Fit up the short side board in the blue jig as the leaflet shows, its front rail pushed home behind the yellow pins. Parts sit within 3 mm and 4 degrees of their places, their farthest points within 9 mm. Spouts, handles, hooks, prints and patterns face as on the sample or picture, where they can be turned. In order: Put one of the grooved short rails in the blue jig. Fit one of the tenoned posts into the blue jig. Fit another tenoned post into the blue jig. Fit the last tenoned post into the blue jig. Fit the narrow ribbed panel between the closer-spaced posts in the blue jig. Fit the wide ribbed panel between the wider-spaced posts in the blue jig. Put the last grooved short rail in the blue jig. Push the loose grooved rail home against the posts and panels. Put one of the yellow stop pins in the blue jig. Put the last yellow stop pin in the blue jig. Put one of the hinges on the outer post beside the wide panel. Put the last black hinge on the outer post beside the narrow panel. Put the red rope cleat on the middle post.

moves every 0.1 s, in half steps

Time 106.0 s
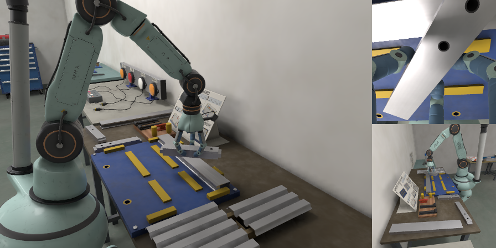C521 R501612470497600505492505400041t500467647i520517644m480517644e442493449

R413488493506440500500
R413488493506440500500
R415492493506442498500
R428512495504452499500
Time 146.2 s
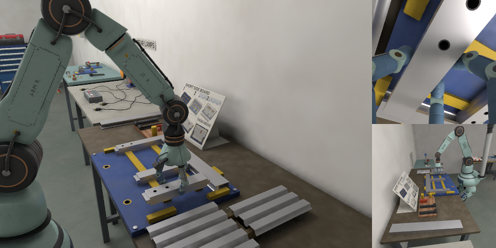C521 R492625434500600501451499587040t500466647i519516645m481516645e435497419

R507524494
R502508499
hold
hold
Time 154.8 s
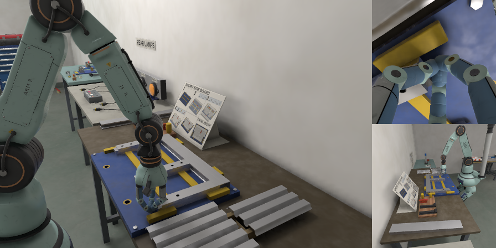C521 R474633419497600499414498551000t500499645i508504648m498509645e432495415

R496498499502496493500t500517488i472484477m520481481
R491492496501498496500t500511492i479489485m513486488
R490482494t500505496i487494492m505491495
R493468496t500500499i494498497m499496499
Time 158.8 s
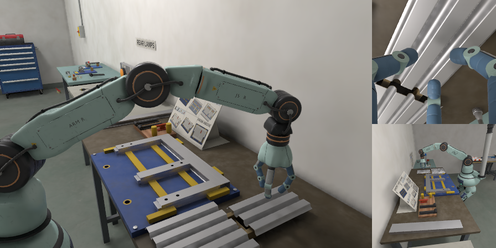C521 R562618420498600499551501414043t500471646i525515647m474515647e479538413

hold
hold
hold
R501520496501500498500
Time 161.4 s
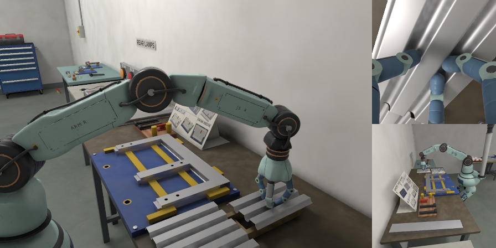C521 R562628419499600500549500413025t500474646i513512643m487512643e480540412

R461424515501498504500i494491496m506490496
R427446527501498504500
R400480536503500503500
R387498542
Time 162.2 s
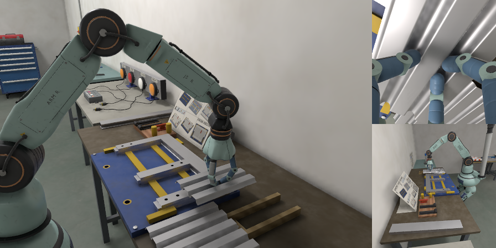C521 R524619433496600503550505414025t500474646i513512643m487512644e454509419

R387502542503500503500
R387502542
R391502541503500503500
R396504538
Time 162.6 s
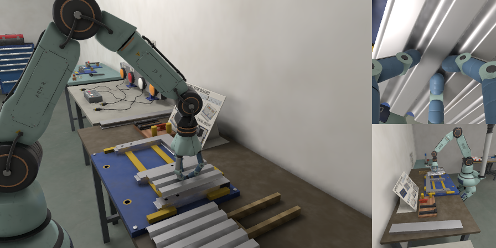C521 R496620444495600505550507414024t500474646i513511643m487512643e439500421

R409508532501500504500i496490497m504488496
R436514524501500504500
R465516514
R485512506
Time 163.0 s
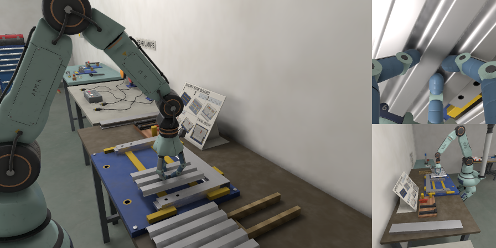C521 R484623448494600505550508414025t500474647i513511644m487511643e433497421

Ri493492495m508492495
hold
hold
R499498498506502500500
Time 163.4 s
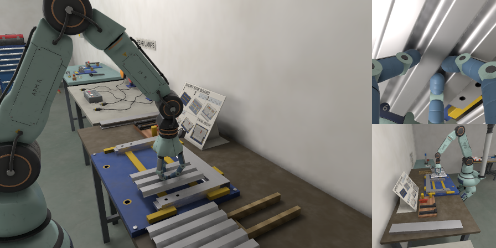C521 R484623448494600506550508414024t500474647i513512643m488512643e433497422

R499500496512502499500
R499510496512502499500
R501520498
R501520498502500501500
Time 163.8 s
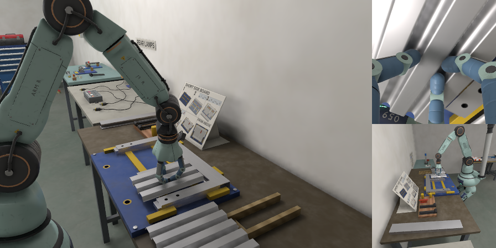C521 R484625448494599513549514414024t500474647i512512643m488512643e434497421

R501512498m506490495
R503506495
R504504493
R503508495498500499500
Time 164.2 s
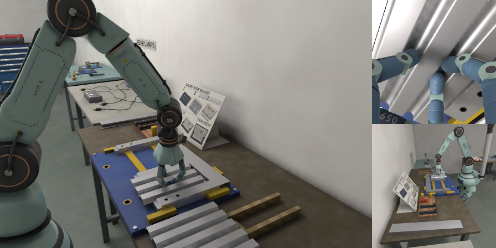C521 R484627447494599513549515414024t500474647i512512643m488511643e436498421

R500514500495500497500m507492496
R498516501493500496500
R499514502492500494500
R499510504492500494500
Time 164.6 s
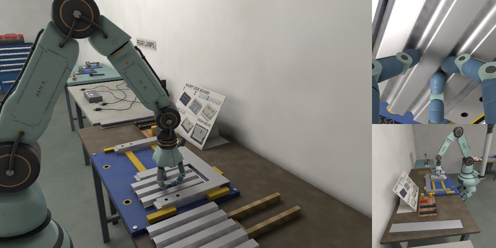C521 R484631447497600508549508413023t500474647i512511643m489511643e437499423

R499508504493500496500
R508506506
R515502510
R520500511
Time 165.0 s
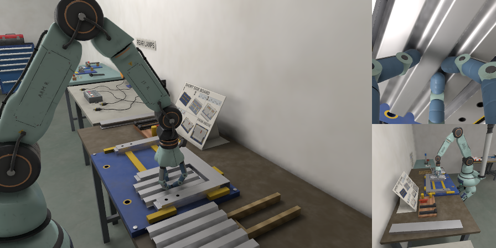C521 R486632449498600505549505413023t500474647i512511643m489512643e438500424

R520498511
R520498511
R518500512
R515500510499500498500
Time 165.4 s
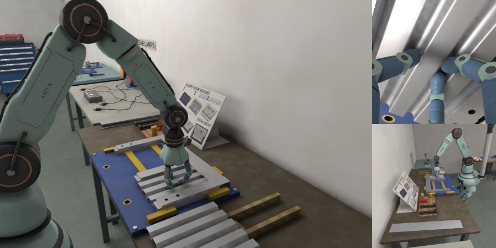C521 R490632451498600505549505413023t500474647i512512643m489512643e440502426

R512498507
R510498506
R510500506
R512500507
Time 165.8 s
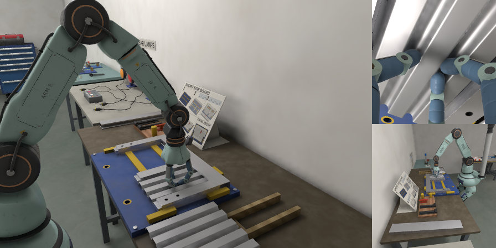C521 R491632452498600505550505413022t500474646i510512642m489512643e441503426

R515500508
Ri498492497m506491495
Ri500492498
hold
Ri502491499
Rt500519492i498489497m509489493
R504498501t500526487i489484490m518483485
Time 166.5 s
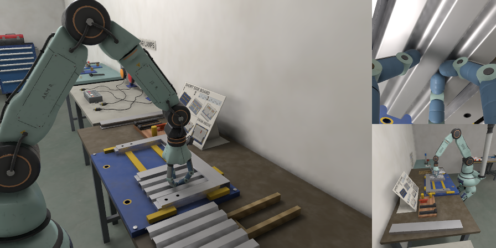C521 R492632452498600505550505413021t500474646i507512642m489512643e442503426

R499500498500500500500t500521491i491487492m515487489
Rt500507498i497496498m504496498
Rt500499500i502501500m495501502
R500500500t500497500i504502501m493502502
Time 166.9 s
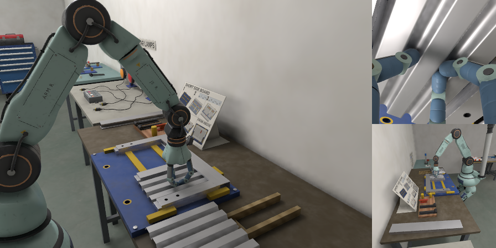C521 R492632452498600505550505414022t500472647i507512641m492512642e441503426

Rt500496500i505502501m492502502
hold
Rt500498500i502501500m496502501
Ri501501500m496502501
Rt500498500i501501500
Rt500497500m496502501
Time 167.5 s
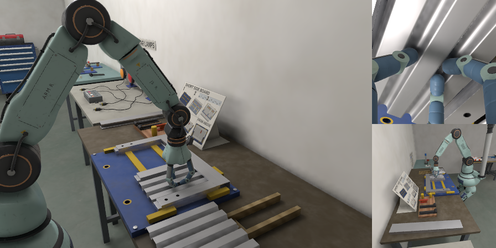C521 R492632452498600505550505413028t500471646i511514642m486513643e441503426

R498496501m497503501
R498478499m497503501
R501458496501500502500
R509444473501498502500t500500501i504501501m497501501
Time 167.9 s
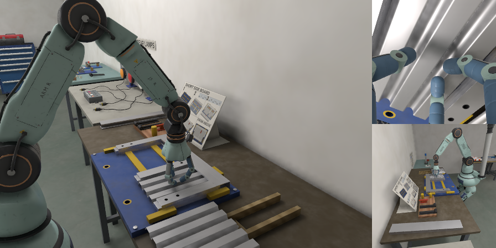C521 R492627451498600505550505413033t500468646i512514642m483515643e439501425

R519444443499498502500t500503500i508501503m495500502
R529464411t500503500i510501503m494499502
R534488391496500499500i509500503m494499502
R535500382i506500502
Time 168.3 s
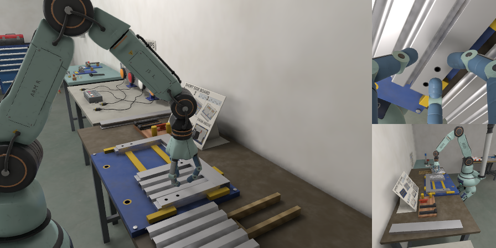C521 R497619434497600504550505414038t500471647i521515645m478514645e436498418

R537502380496500499500i504500501m497500501
R536502378496500499500i502500501
R535502380496500499500
R534502386496500499500
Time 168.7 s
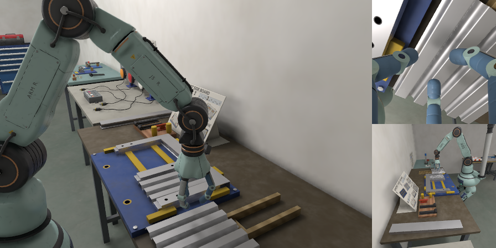C521 R504619408497600502550504414042t500471647i525515646m475514646e441499410

R533502395496500499500
R523502421496502499500
R514500448
R508500475498500499500
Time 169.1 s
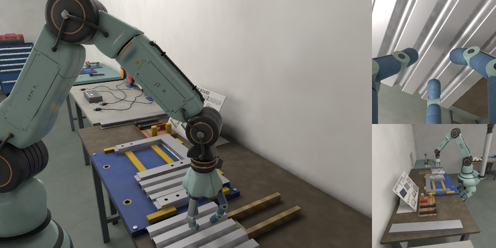C521 R509620390497600501550502413042t500471647i525515647m475514646e446501404

hold
hold
hold
R498518499499500498500
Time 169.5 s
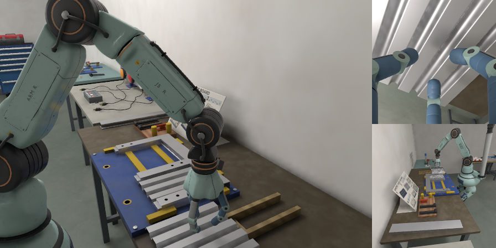C521 R510620389498600500550501413042t500471647i525515647m475514646e446501404

R496536499499502498500
R498544499499502498500
R498542501
R498540501
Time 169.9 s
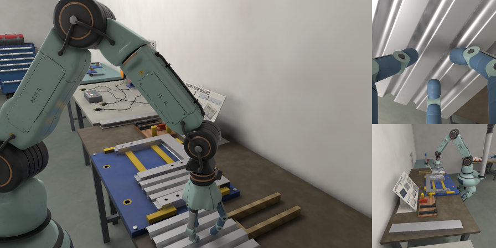C521 R509628389499600500549500413042t500471647i525515647m475514646e450504404

R500532500
R500518500
R500506500i501501500
hold
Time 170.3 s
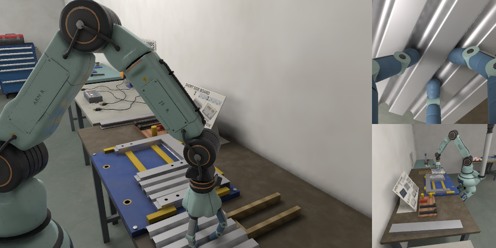C521 R509632389499600500549500413040t500472646i525514646m475514646e452505404

Rt500505500i496498500
Rt500511500i491495500
Rt500499500
Rt500501500i497498500m501499500
Rt500506497i494495496m509495497
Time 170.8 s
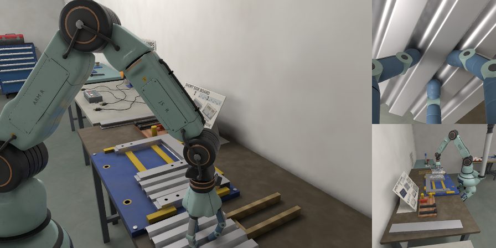C521 R509632389500600500549500413037t500473647i520513647m474514647e452505404

Rt500514495i489492493m516492494
Rt500517493i484489490m518489491
Rm513490494
Rt500516494i488487493m508489495
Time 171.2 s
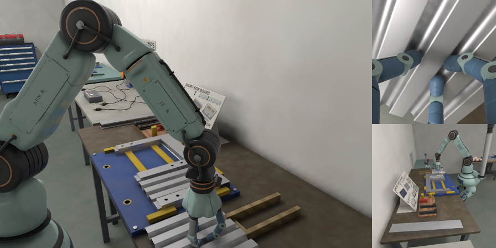C521 R509632389499600500549501413027t500475646i514513643m484513644e453505403

Ri492487495
Ri490489494m511490494
R500500500
R500484500
R499460502
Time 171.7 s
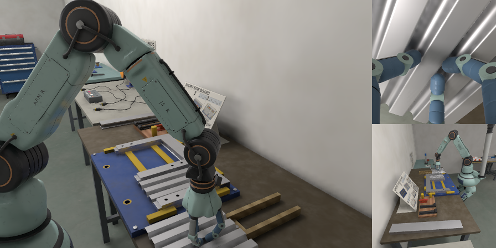C521 R509631389499600500549501413022t500475647i511512643m489512642e452505403

R494430510500498500500
R490412524501498502500
R476424557
R462452587
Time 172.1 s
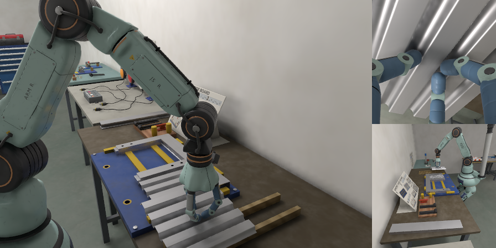C521 R506616395499600500550501413021t500475647i509512642m491512642e441498407

R454482602
R451498607498500501500
R450504610
R450504610
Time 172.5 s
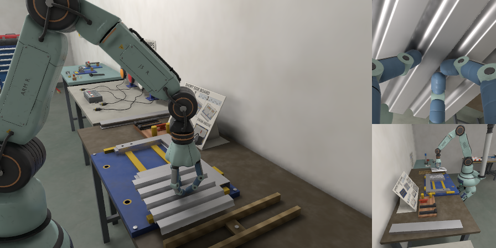C521 R496614418499600498550499413021t500475647i509512642m491512642e431494413

R453504607
R452504609
R451506607500500500500
R451506607
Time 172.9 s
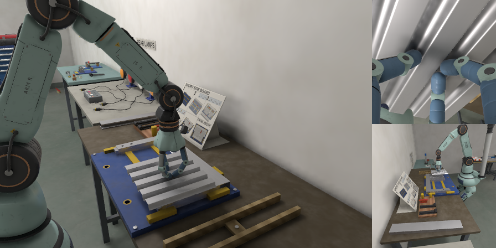C521 R487615439499600498550499413021t500475647i509512642m491512642e427494418

R451504607
R450504610
R450506612500500500500
R452506609
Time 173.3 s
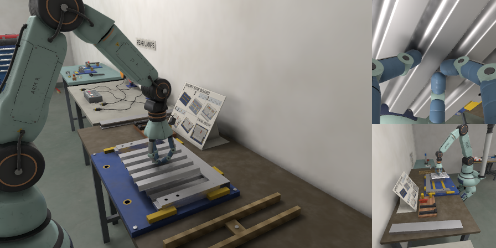C521 R475617465500600497550497413021t500475647i509512642m491512642e426496425

R452504609
R453504607502500499500
R455508600
R460510586500500500500
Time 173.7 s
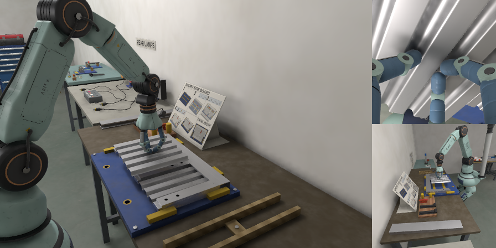C521 R465618488501600496550496414021t500475647i509512642m491512642e427500435

R474514561
R485518535
R494512514
hold
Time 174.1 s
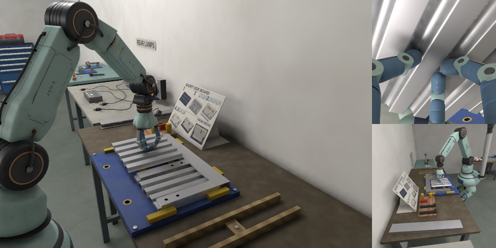C521 R461621497501600496550496414021t500475647i509512642m491512642e427503442

hold
hold
R501494502488500493500
R499494504477500486500
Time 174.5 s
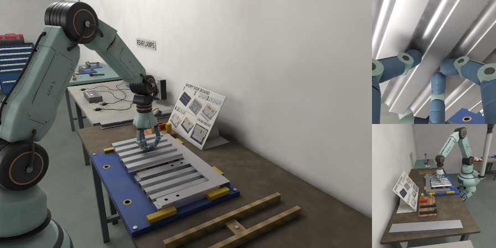C521 R462621497501600495550495413021t500475647i509512642m491512642e427503442

R500510506482500486500
R499528504492500494500
R499526502
R499514502
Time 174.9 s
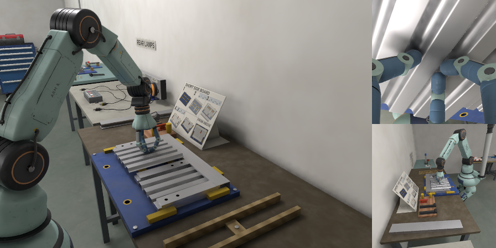C521 R462625498508598484549482415021t500475647i509512642m491512642e427507448

R497506503
R495502505
R497508505
R501514502502500501500
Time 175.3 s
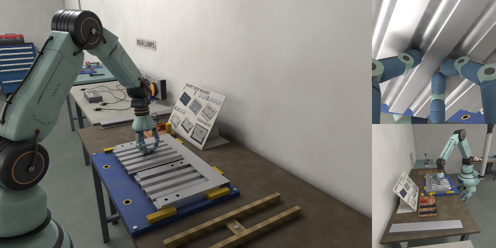C521 R461627498508598484549482415021t500476646i509513642m490512642e428508449

R502516499505500503500
R501514498505500505500
R501512498505500503500
R501508498505500503500
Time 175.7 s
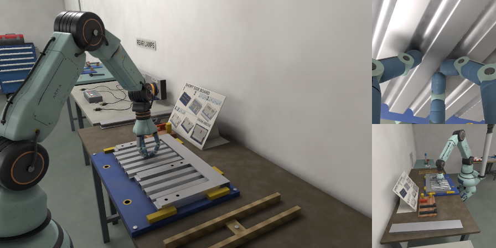C521 R461630498506599488550486414021t500476646i509513642m490512642e429509449

R506504500
R514500506
R517500510
R517498510
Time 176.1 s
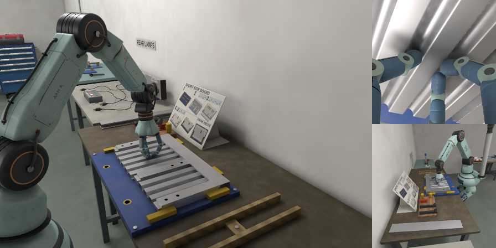C521 R463631499505599489550488414021t500476646i508513642m491512642e430510450

R514498506
R512500507
R510500507
R510498507
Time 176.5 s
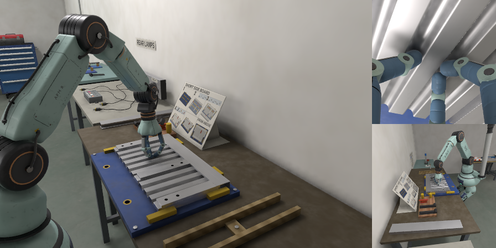C521 R465631500505599488550488414020t500476646i507513642m491513642e431511450

R513498509i497489496
R513500509
Ri500489497m505490495
hold
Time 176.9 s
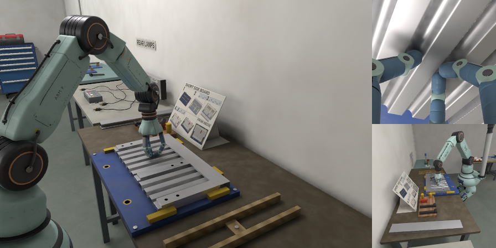C521 R466631500505599488550488414020t500476646i505513641m491512642e432511451

hold
hold
R503498503t500522489i493484492m513485489
R498500501t500519491i490489492m513488490
